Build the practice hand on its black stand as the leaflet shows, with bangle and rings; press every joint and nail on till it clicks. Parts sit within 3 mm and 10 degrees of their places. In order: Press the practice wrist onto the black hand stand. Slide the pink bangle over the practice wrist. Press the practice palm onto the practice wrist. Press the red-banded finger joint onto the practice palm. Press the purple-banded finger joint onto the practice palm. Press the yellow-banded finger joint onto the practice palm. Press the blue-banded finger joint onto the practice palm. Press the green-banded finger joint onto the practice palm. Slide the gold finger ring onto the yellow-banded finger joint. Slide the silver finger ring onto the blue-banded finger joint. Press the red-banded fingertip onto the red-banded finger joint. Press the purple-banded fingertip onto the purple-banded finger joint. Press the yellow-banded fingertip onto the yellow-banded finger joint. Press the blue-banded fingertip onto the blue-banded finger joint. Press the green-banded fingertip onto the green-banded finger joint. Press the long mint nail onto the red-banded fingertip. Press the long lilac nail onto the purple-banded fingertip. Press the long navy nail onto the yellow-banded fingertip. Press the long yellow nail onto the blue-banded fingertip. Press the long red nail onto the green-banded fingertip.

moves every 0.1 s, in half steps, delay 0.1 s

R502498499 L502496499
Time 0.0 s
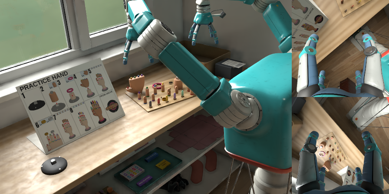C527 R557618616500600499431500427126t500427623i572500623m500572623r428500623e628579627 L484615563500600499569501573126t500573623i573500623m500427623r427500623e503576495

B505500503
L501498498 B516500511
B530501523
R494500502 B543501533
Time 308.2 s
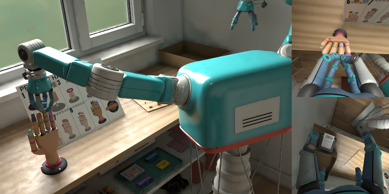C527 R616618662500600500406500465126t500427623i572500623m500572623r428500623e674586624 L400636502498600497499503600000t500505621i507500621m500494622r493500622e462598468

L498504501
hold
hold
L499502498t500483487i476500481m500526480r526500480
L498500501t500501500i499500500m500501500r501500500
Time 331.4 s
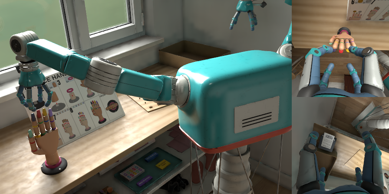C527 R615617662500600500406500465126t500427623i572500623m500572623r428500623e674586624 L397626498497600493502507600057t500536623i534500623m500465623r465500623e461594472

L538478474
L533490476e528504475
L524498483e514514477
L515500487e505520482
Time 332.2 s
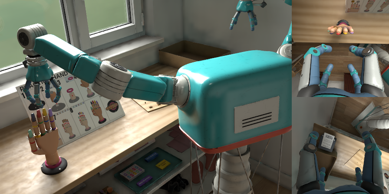C527 R615617662500600500406500465126t500427623i572500623m500572623r428500623e674586624 L406621492497600493502507600060t500537623i536500623m500463623r463500623e468595465

hold
hold
hold
hold
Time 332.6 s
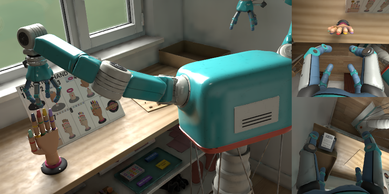C527 R615617662500600500406500465126t500427623i572500623m500572623r428500623e674586624 L406621492498600493502507600060t500537623i536500623m500463623r463500623e468595465

hold
hold
hold
hold
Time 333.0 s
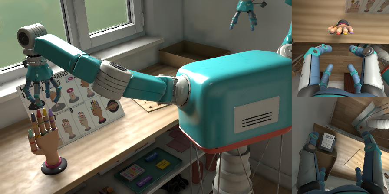C527 R615617662500600500406500465126t500427623i572500623m500572623r428500623e674586624 L406621492498600493502507600060t500537623i536500623m500463623r463500623e468595465

done
